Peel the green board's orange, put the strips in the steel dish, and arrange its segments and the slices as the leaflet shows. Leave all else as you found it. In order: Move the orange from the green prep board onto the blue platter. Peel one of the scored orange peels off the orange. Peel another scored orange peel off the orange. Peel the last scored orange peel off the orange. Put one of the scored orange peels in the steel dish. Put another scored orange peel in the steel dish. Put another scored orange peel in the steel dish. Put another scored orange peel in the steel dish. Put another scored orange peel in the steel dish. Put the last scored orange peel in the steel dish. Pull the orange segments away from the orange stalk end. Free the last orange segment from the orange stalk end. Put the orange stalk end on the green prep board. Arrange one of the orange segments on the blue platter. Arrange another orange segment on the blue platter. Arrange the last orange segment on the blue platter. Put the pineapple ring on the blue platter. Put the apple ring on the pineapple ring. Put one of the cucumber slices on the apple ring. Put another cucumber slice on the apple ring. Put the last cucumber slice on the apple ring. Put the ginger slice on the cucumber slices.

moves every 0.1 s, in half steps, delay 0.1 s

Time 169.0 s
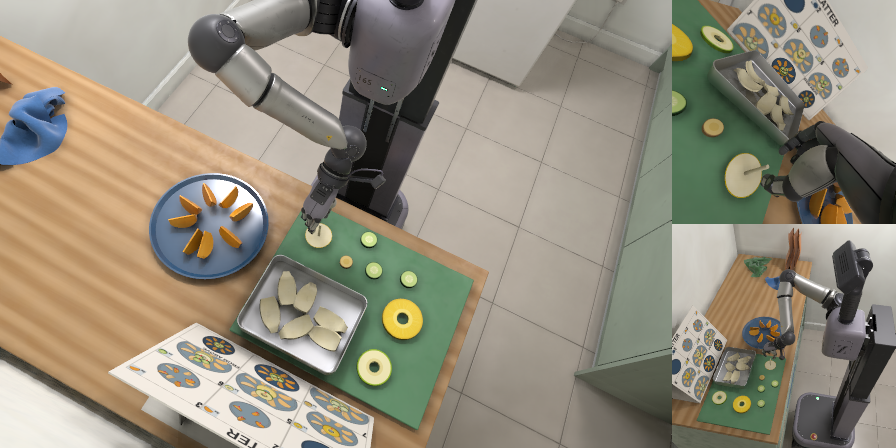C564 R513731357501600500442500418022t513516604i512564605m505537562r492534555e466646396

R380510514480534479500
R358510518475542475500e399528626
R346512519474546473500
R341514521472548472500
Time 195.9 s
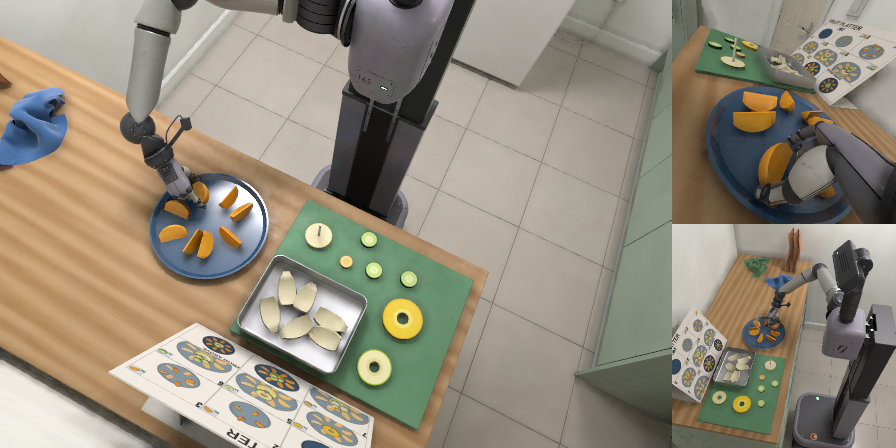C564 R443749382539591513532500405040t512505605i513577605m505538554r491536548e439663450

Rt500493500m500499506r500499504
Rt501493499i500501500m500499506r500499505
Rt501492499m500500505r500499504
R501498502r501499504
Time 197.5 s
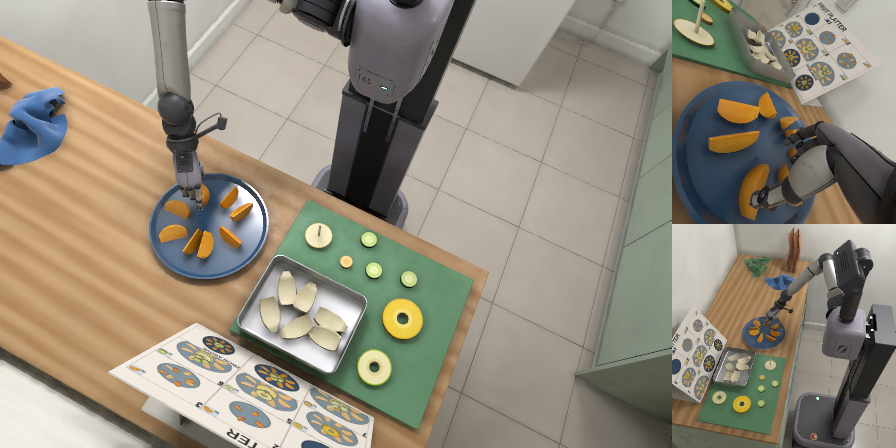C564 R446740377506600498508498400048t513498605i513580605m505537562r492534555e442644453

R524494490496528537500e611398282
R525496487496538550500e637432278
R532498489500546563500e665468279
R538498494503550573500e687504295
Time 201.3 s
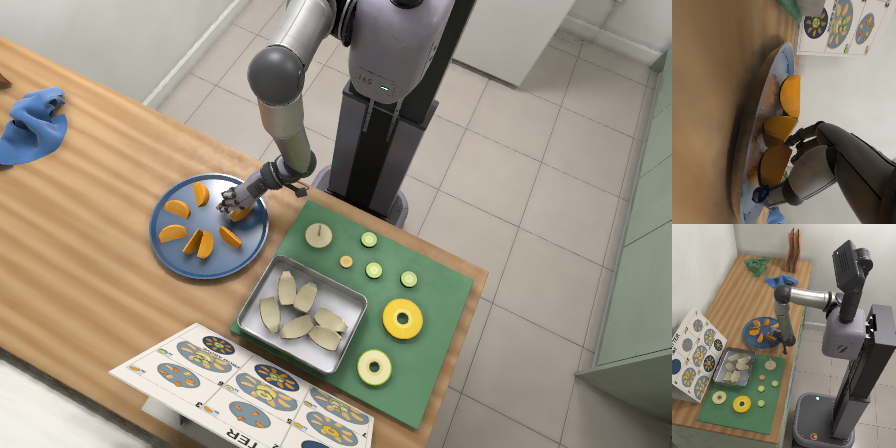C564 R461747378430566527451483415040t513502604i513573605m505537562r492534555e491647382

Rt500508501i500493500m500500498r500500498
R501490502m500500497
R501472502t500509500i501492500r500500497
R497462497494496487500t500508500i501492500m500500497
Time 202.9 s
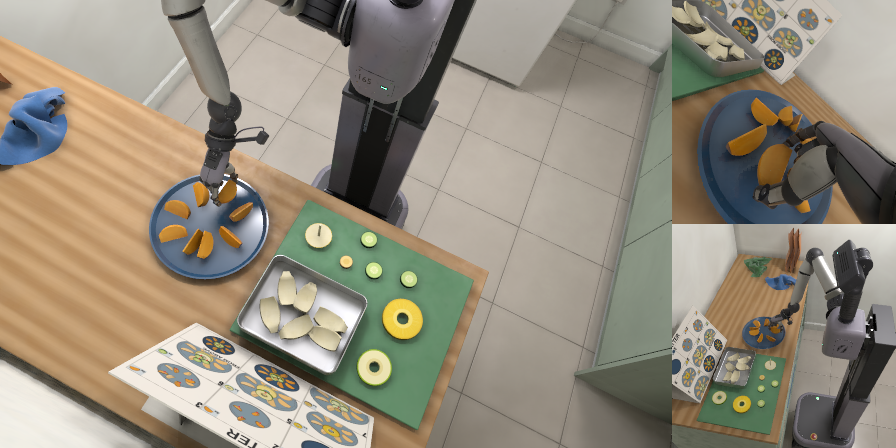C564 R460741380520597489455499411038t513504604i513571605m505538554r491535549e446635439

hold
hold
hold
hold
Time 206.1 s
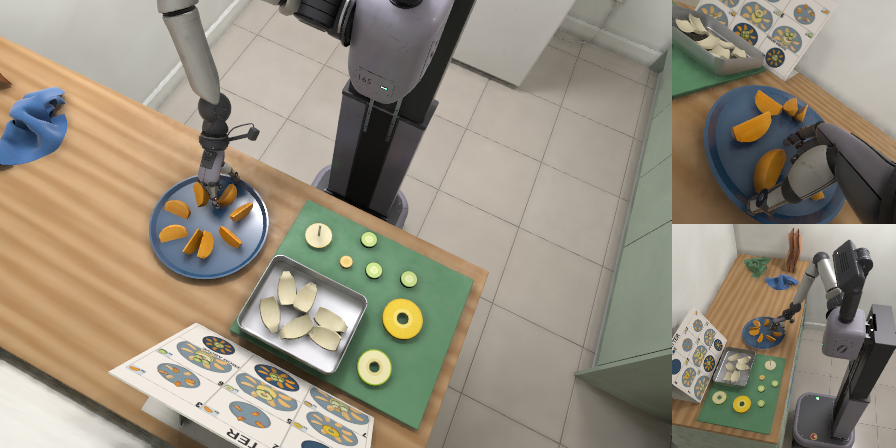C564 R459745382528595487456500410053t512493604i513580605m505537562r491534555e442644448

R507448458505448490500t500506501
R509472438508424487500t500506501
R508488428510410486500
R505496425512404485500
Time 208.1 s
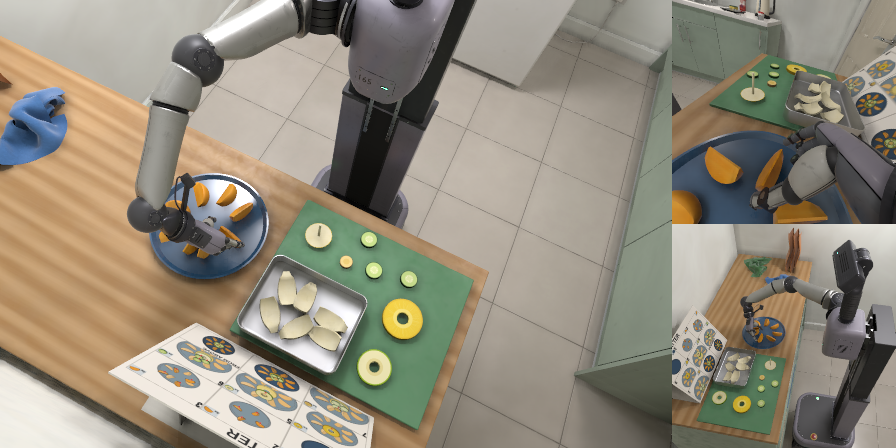C564 R463740353524582551578515439049t512497604i513581605m505537562r491534555e454665404

R504534501505500496500
R505530503
hold
R503512501
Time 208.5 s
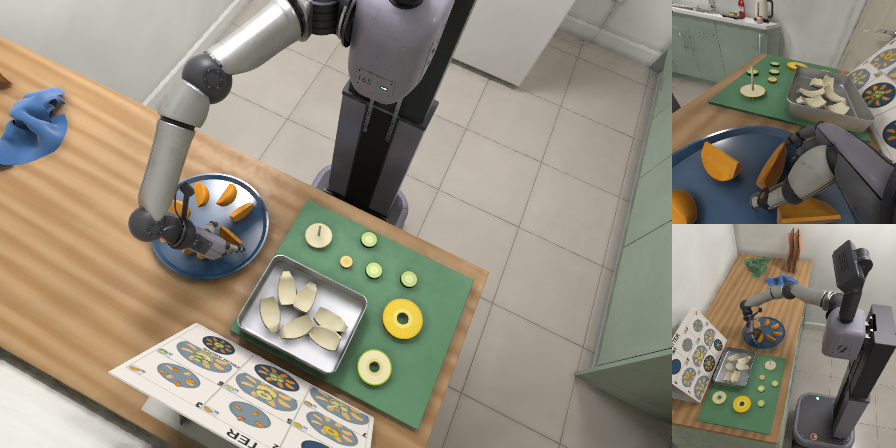C564 R463746353527580554578515439049t512497604i513581605m505537562r491534555e457673401

hold
hold
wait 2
Rt500505500i500495500
hold
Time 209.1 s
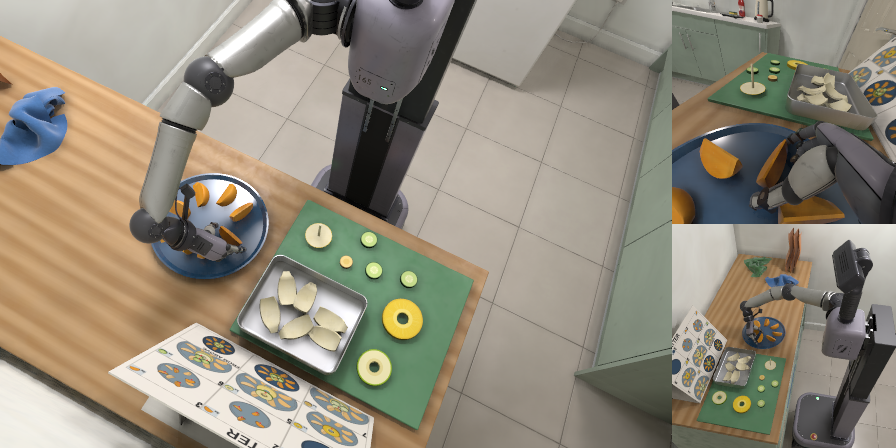C564 R463747353526580554578515439049t512497604i513581605m505537562r491534555e458674401

Rt500505500
Rt500505500i500496500
Rt500504500i500496500
Rt500504500i500496500
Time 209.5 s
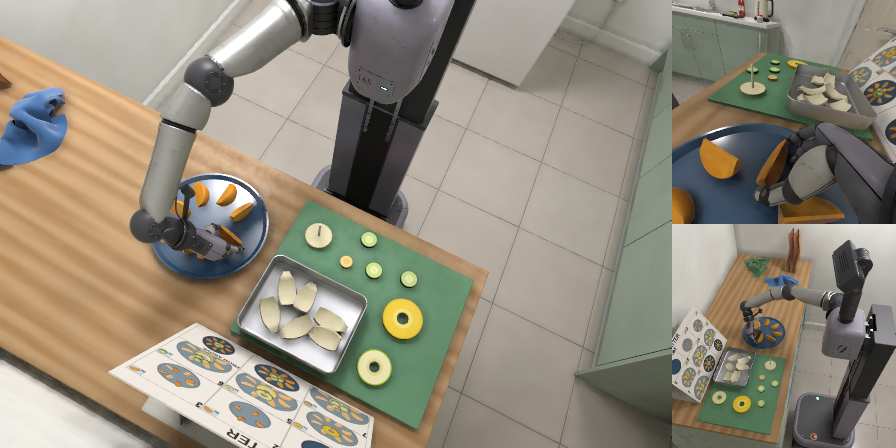C564 R463747353526580554578515439040t512504604i513575605m505537562r491534555e458674401

Rt500501500i500499500
Rt500505500i500495500m500500499r500500499
Rt501507500i501493500m500500497r500500497
Rt501508500
R502488499i501492500m500500497
R502470499t500508500i500492500m500500497r500500498
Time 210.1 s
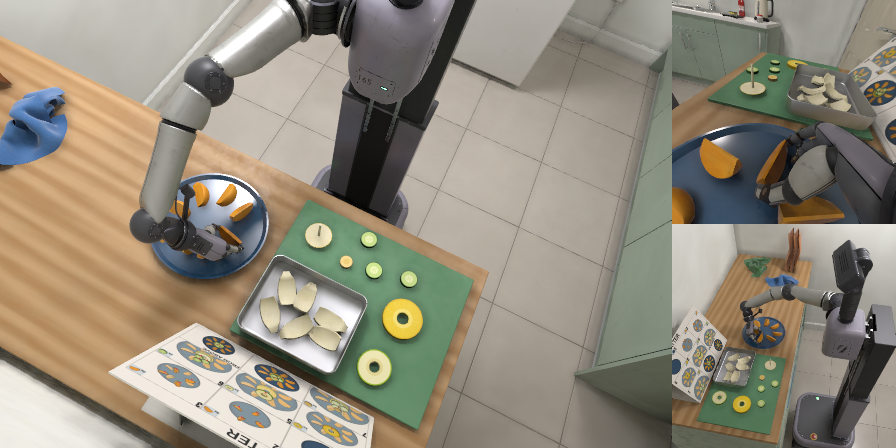C564 R463747353526580554578515439037t513505604i513574605m505537560r491534553e458674401

R504458501487496506500r500500498
R512460504465490520500m500500497r500500498
R517470507443482532500
R523480511427478539500m500500498r500501498
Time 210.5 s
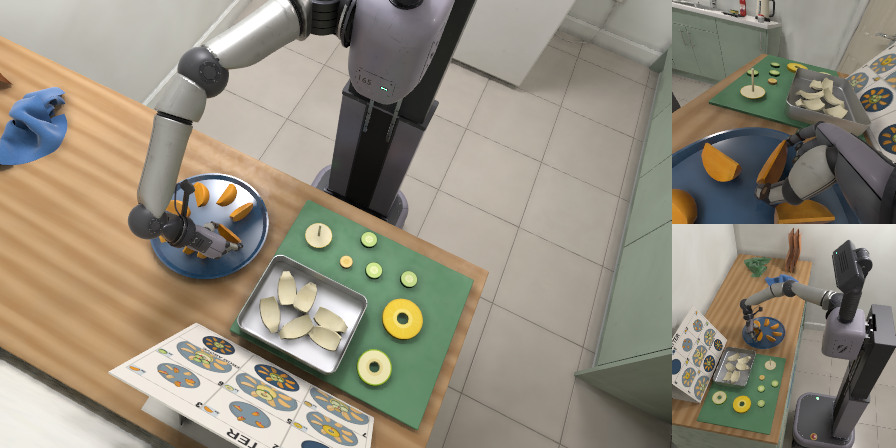C564 R463743352523583550578514440037t512506604i513573605m505537557r491534551e455668403

R525486511417476542500
R527492510413476544500
R528494510411476542500
R529496511411478542500
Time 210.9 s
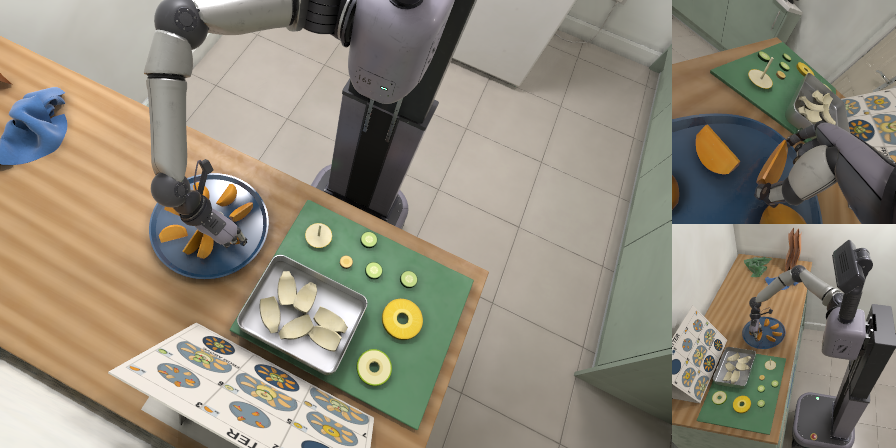C564 R465741353499599514583509445037t512506604i513573605m505537555r491535549e446654418

R527500510411480538500
R527508510415482535500
R521512508427484528500
R515510506452490520500
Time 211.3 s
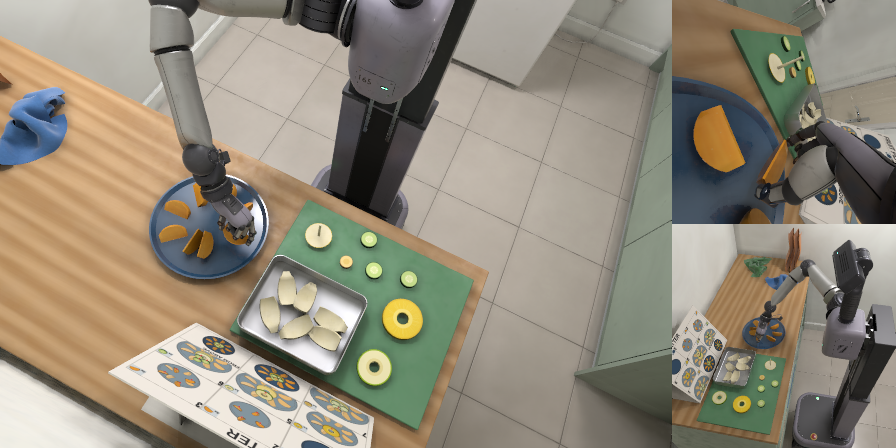C564 R468742353480592467588502452037t512506604i513573605m505537555r491535549e442652431

hold
hold
R504498499496500501500
R502498499
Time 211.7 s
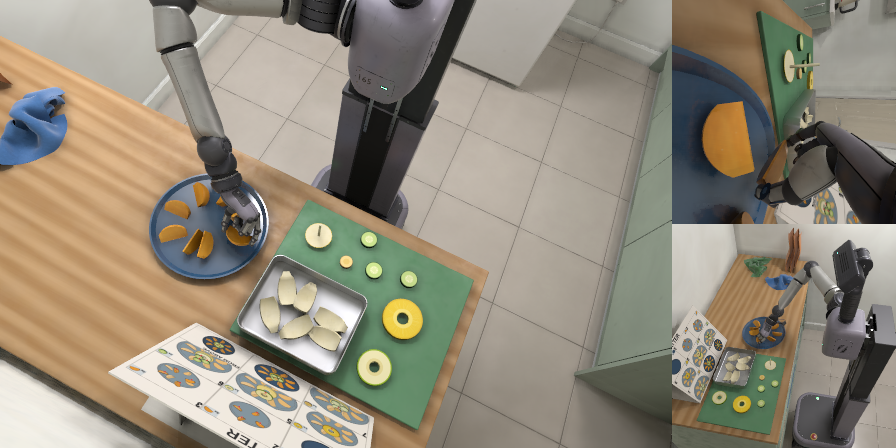C564 R469743353474581448590500456037t512506604i513573605m505537555r491535549e440656436

hold
hold
R502514499
R503526501
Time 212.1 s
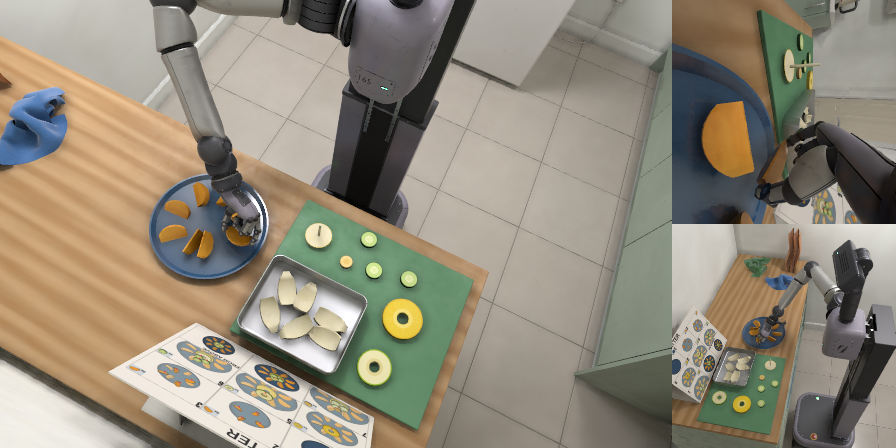C564 R469742353474581447590500456037t512506604i513573605m505537555r491535549e440657436

R504532505
R504530507
R508524510
R508520510
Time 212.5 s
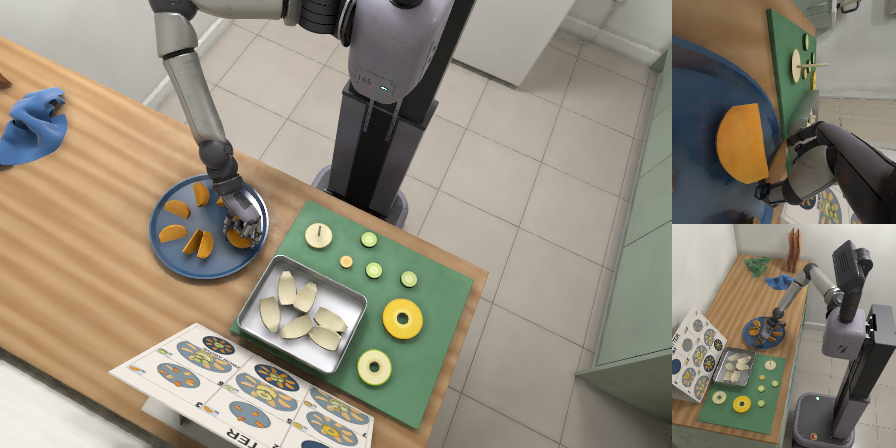C564 R469747353474581447590500456037t512506604i513573605m505537555r491535549e440660436

hold
hold
R503502501
hold
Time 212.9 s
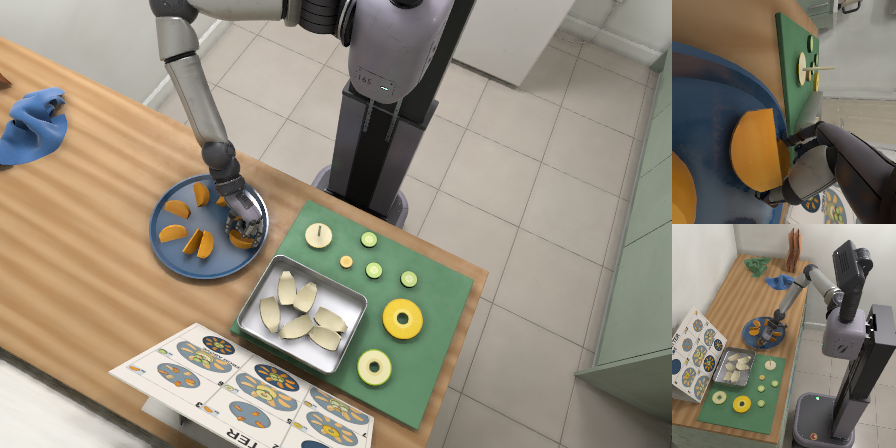C564 R470749354474581447590500456036t512506604i513573605m505537555r491535549e440662436

hold
Rt501504500i500497500
Rt500499500i500501500
Rt500498500i500502500
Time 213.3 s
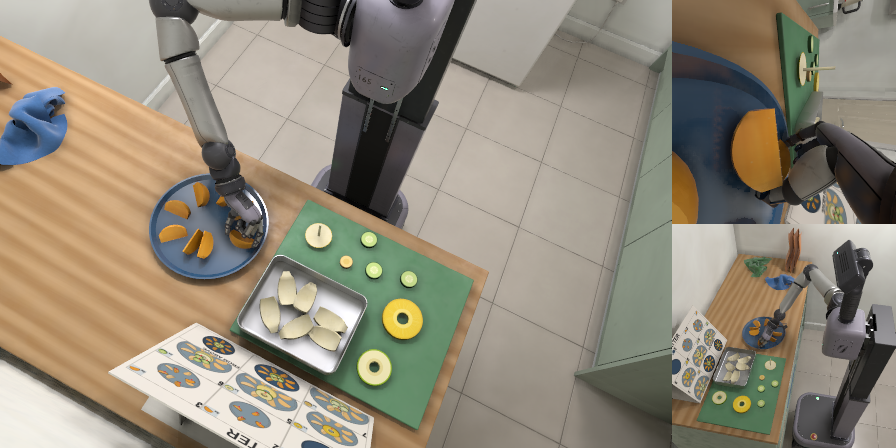C564 R470749354474581447590500456036t512506604i513573605m505537555r491535549e440662436

Rt500497500i500502500
Rt500496500i500503500
Rt500494500i500505500m500500502r500500502
Rm500500504r500499504
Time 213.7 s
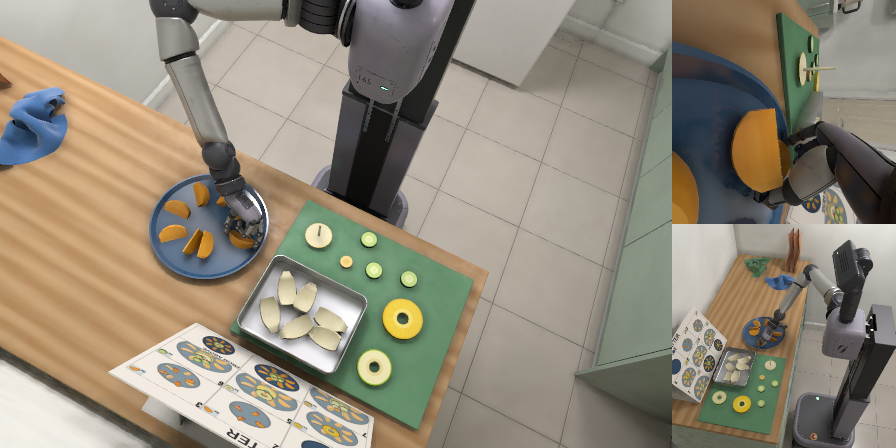C564 R470749354474581447590500456041t512503604i512576605m505537555r491535549e440662436

Rt501497500m500500505r500499505
Rm500500505r500499504
Ri500503500r500500503
R502492499m500500502
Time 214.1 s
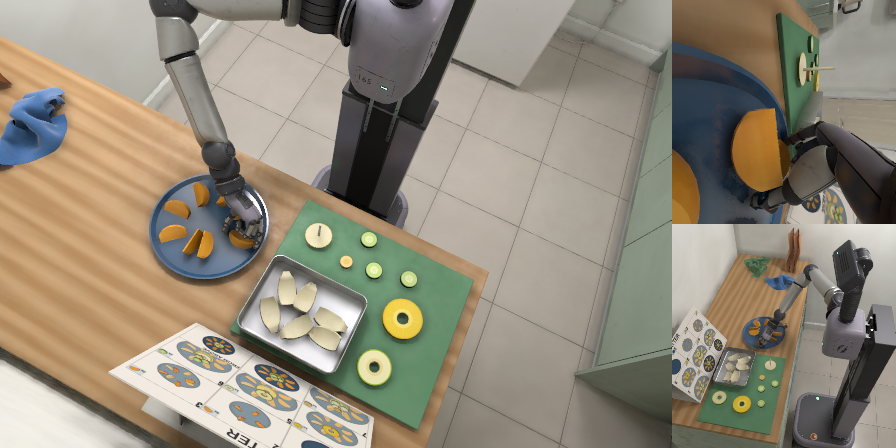C564 R470749355474581447590500456047t512498604i512578605m505537560r491534553e440662436

R502478499m500500501
R501466496501512502500t500501500
R491462491502532506500
R479466486503556509500i500499500
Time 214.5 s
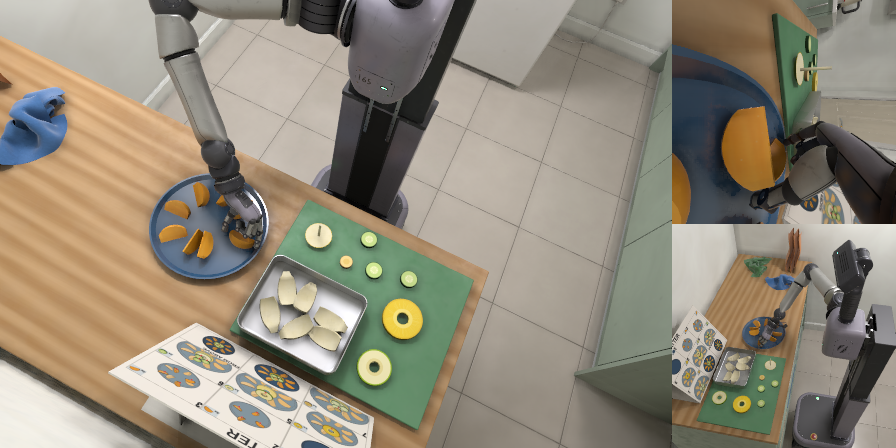C564 R470747354474581447589500455048t512498604i512581606m505537562r491534555e440659436

R463472483504576513500
R449478481506590517500e592400370
R445480480508596518500e602422376
R444482478511598520500e611442383
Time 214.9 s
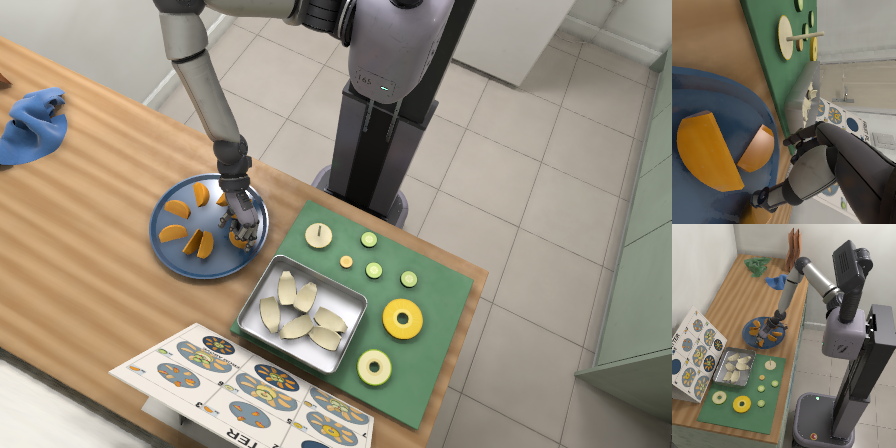C564 R466743352455581461570504429047t512499604i512580606m505537562r491534555e449642418

R446482478512600517500e617456389
R449484475514600516500e622470398
R451484474513598515500
R460486473512590511500
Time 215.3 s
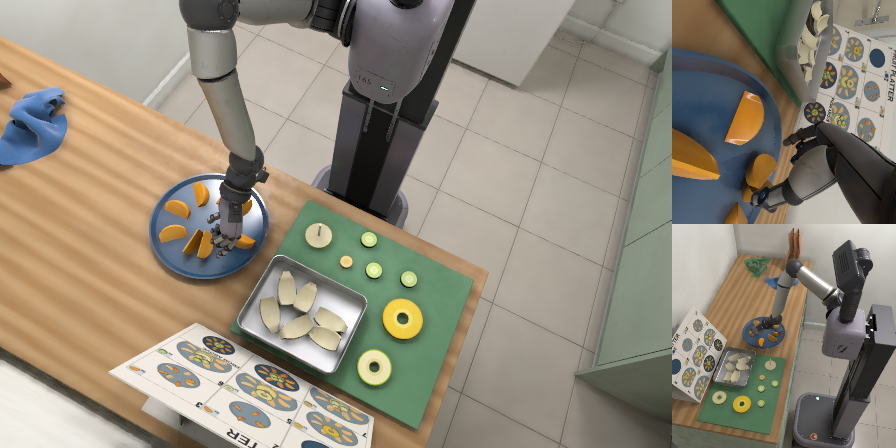C564 R456740350436577495524513404047t512499604i512580606m505537562r491534555e466633402

R475488481508564506500
R492494488505538503500
hold
hold
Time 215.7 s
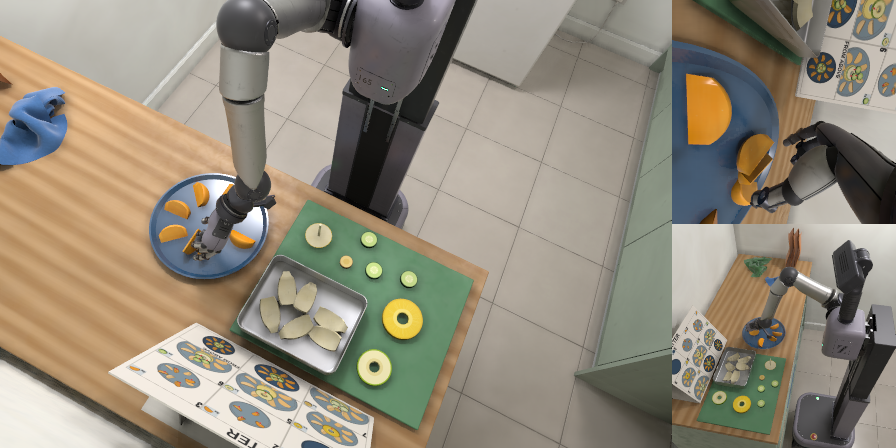C564 R450738347436573524485519403047t512499604i512580606m505537562r491534555e480633392

hold
hold
R504512501496502499500t500498500i500502500
R507524502492502501500
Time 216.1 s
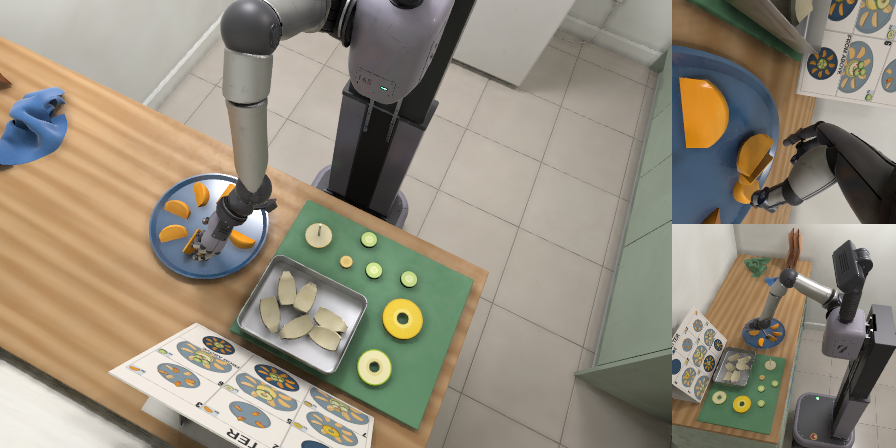C564 R450738347437573526483519403047t512499604i512580606m505537562r491534555e481633392

R505532503i500501500
R505534503494502502500
R503532501
R503530501
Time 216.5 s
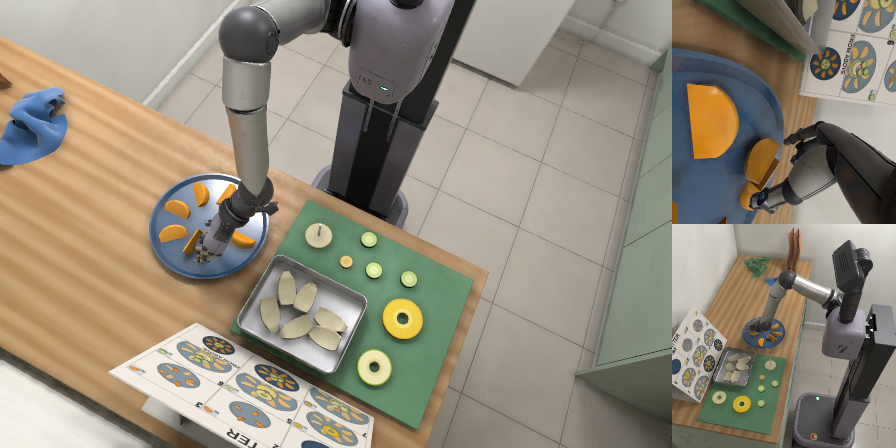C564 R450742347437574524481516403050t512497604i512582606m505537562r491534555e480637390

R503520501
hold
hold
hold
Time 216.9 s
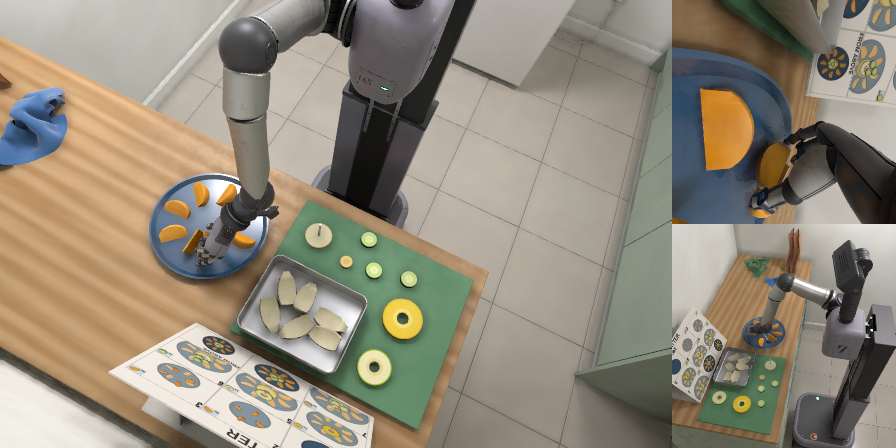C564 R451746348437573524481516403050t512497604i512582606m505537562r491534555e479640389

hold
Rt500505500i500496500
hold
Rt500505500i500496500
Rt500505500i500497500
Rt500505500i500496500
Rt500505500
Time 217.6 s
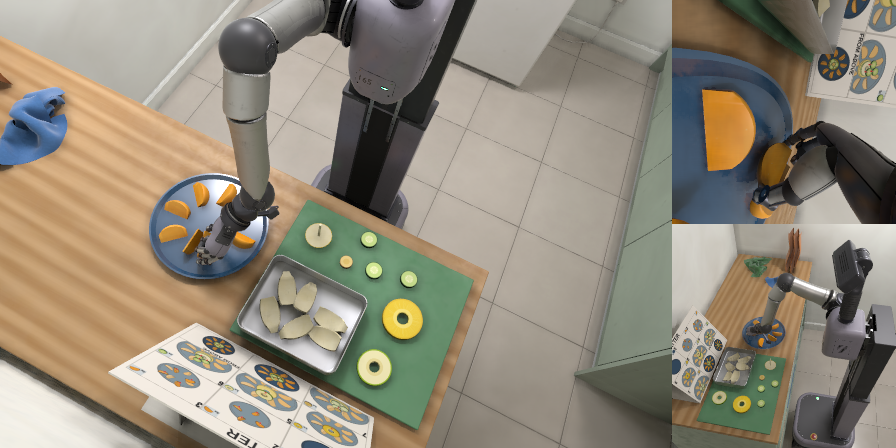C564 R451746348437573524481516403041t512503604i512577606m505537562r491534555e479640389

Rt500501500i500496500
Rt500503500i500498500
Rt500506500i500494500m500500498r500500498
Rt500507500m500500497
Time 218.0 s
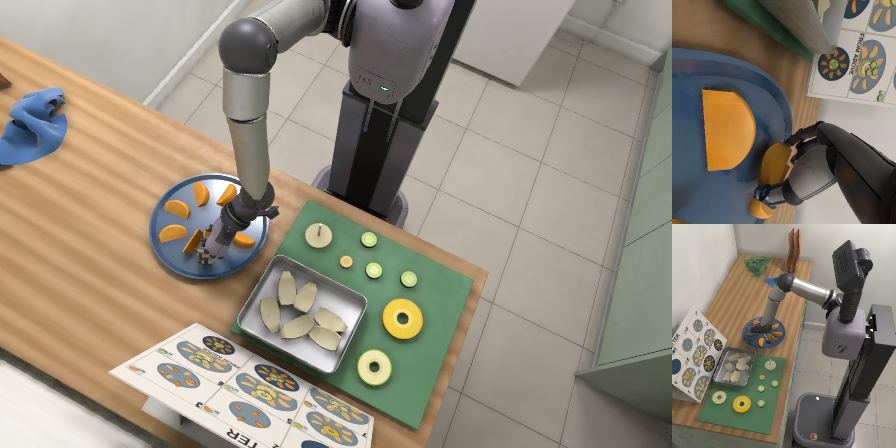C564 R451746348437573524481516403038t512504604i512574605m505537562r491534555e479640389

R502488499t501508500i501493500r500500497
R502470499i501493500m500500497
R501460497497514497500r500500498
R503460495492540490500t500508500i500493500m500500497r500500498e501476510
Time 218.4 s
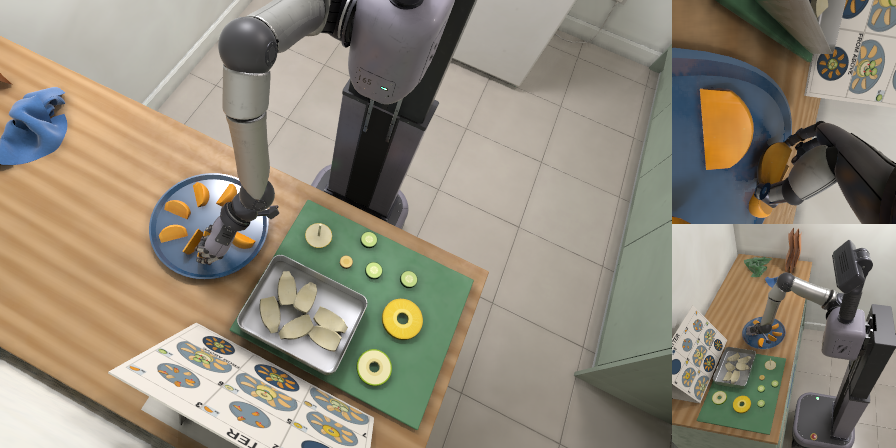C564 R451745347437573524481516403037t513506604i513574605m505537559r491534552e479639389

R502472493485564482500
R503482491480582477500m500500497r500501498
R504492492477590476500
R504494494476594478500
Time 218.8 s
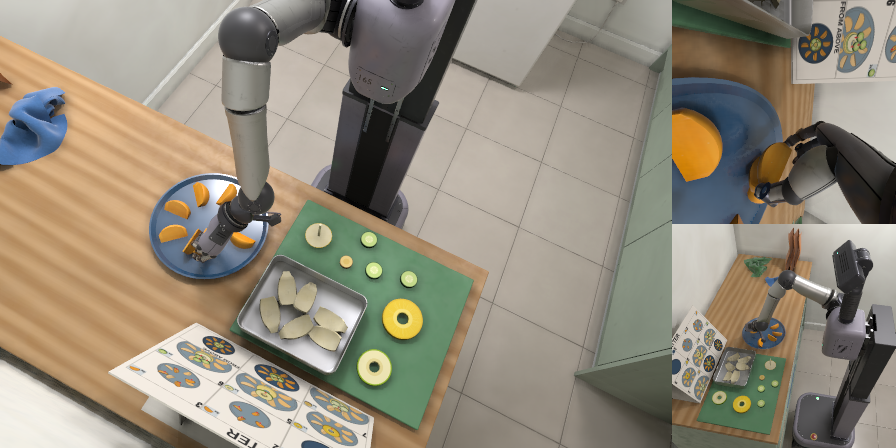C564 R451740347450579534458512410037t513506604i512574605m505537556r491534550e479637391

R504496494475594481500m500501499r500501499
R503496497472594484500
R503496497470594487500
R503496497467594490500
